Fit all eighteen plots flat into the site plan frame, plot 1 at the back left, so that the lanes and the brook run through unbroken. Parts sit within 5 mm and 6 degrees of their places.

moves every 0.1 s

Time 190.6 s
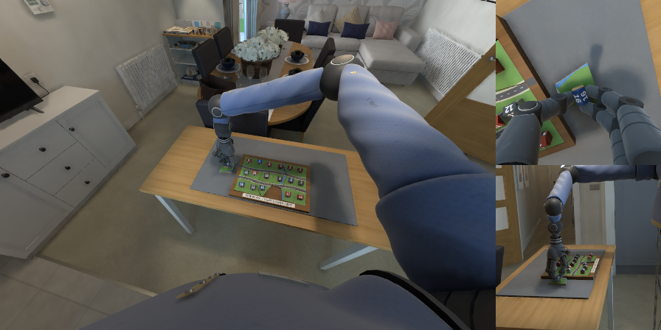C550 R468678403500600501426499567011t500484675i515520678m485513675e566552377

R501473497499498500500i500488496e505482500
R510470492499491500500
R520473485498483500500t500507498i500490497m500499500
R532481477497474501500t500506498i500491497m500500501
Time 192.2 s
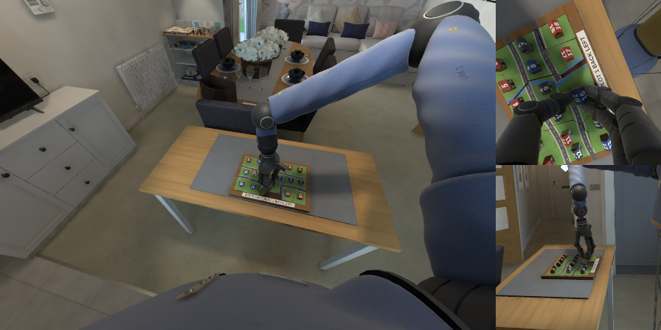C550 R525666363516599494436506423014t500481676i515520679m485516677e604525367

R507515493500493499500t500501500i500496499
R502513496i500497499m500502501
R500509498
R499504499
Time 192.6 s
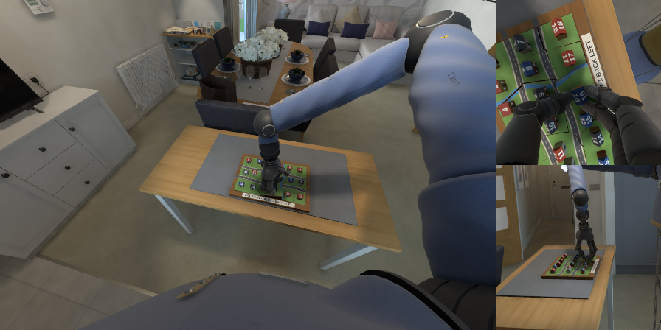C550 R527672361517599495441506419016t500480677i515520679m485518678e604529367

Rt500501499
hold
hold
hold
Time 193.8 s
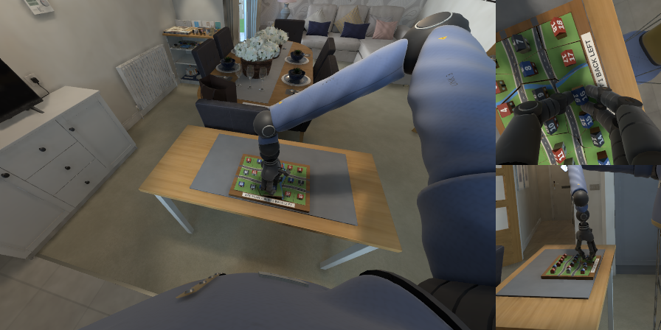C550 R527672361517599495441506420014t500481676i515520678m485516677e603530367

R500501500499502500500t500501500m500502501
R500504500499502500500i500497499
R499506499
R498505498t500501499m500501500
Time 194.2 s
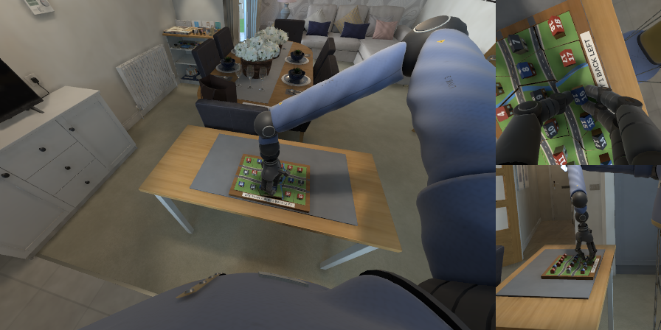C550 R527674361516598493439505421016t500480677i515520678m485518678e604531368

R497502498
R497501498501500501500
R497500498501500502500t500502500
R500501498502500505500t500504499i500496499m500498499
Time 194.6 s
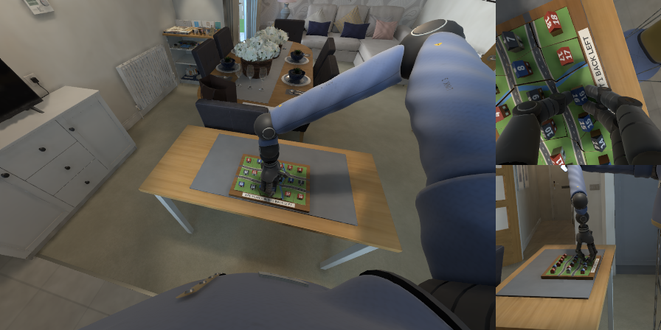C550 R527676361515599494439504421016t500480677i515519678m485518678e605533368

R502502498502500509500t500505498i500495498
R503503498502500510500
R503502498502500509500t500503499i500496499
R501501498i500495498
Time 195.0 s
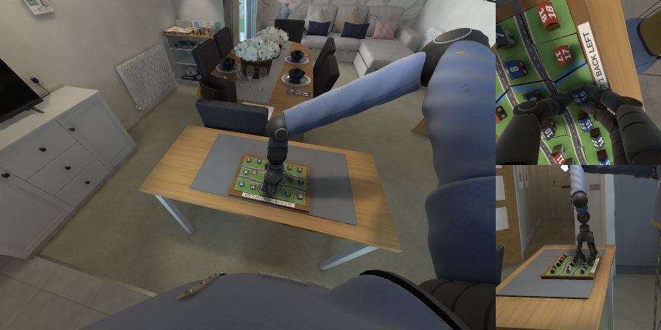C550 R527677361503600497439499421014t500481676i515520678m485517677e617536362

R500500499501500502500t500504499i500494498m500499500
R499501499
R500502499
R500501499t500503499i500495499
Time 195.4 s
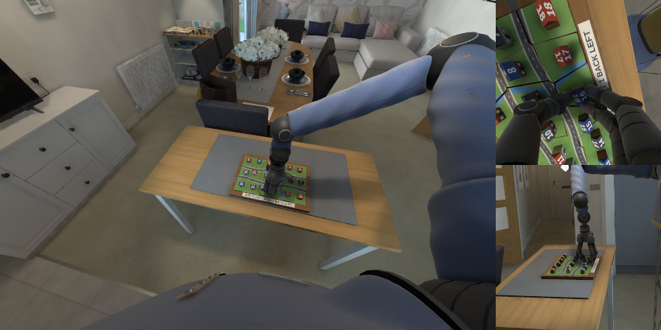C550 R528678361501600497439499421014t500481676i515519678m485516677e620537361

Rm500501500
Rt500502499i500496499
Rt500502500
Rt500501500i500497499
Rt500501500i500499500
R499498499t500499500i500501500
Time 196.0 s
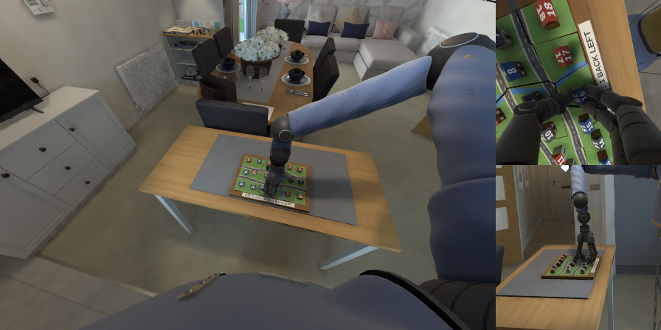C550 R528678361501600497439499421015t500481677i515520678m485517677e620537361

Rt500498500i500502500m500502500
R499498499t500497500i500503500m500504500
R499497499t500496500i500504500m500505500
Rt500488500i500511500m500513501
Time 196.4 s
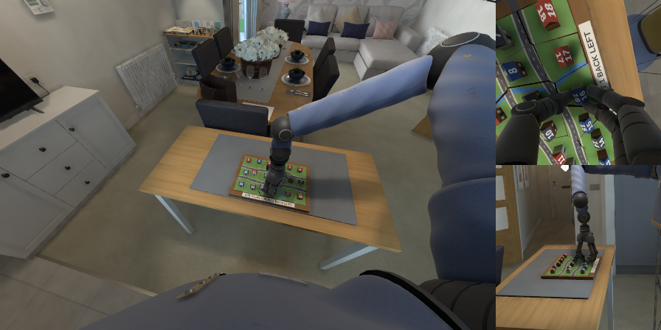C550 R528678361501600498439499421023t500477677i515524679m485521677e620537361

R499496499t500481500i500518500m500520501
R499493499t500475500i500524500m500526501e503495498
R499484499t500480499i500519499m500521500e502488497
R499474500t500488500e504482495
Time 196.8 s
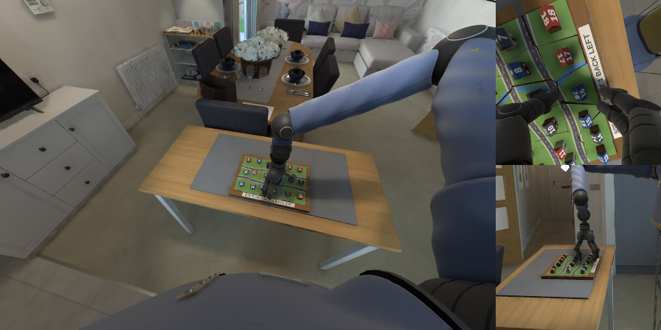C550 R528673360501600498439499421074t500451677i515548678m485547678e620534360

R501461504500497500500t500495500e511474490
R505454508500493500500i500502500e515468486
R509449513500490500500e516465483
R510448518500487500500e518464481
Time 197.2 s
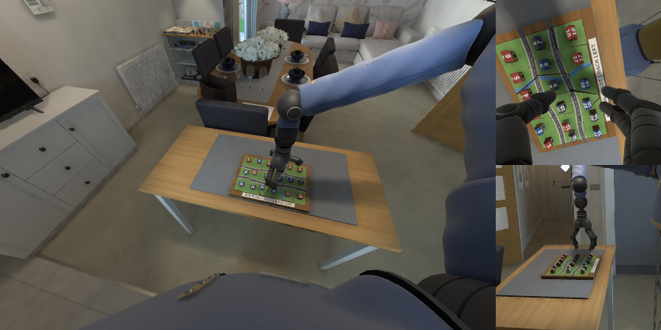C550 R531654365500600498448499415079t500448677i515550678m485550678e625521355

R511450520501485500500e515468481
R512455521501484500500e515472481
R512463519500485500500
R510472517500487500500
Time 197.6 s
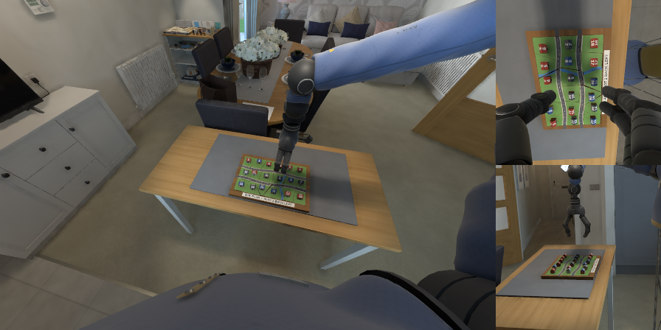C550 R536637374500600499468499405080t500448677i515551678m485550678e631508348

R508482513501490500500
R505491508501493500500
R501496503
hold
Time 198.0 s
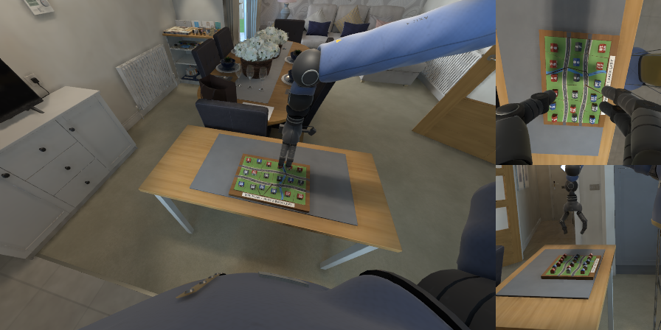C550 R538633377500600500477500403080t500448677i515551678m485550678e633506345

hold
R499499499
hold
hold
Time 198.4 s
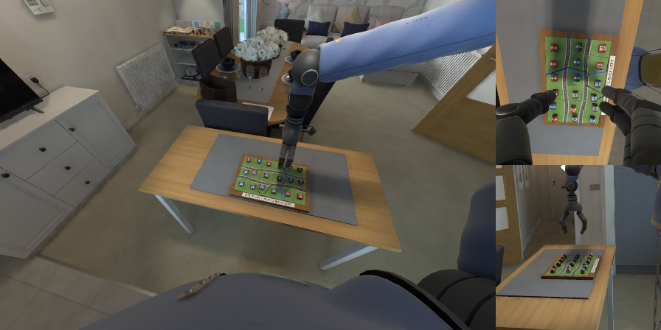C550 R538633377500600500476500403080t500448677i515551678m485550678e633506345

hold
hold
hold
hold
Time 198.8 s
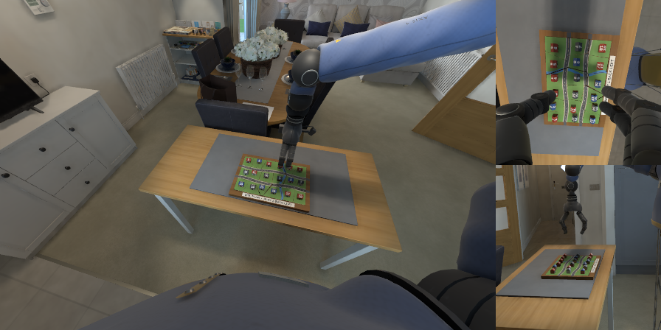C550 R538633377500600500476500403080t500448677i515551678m485550678e633506345

done
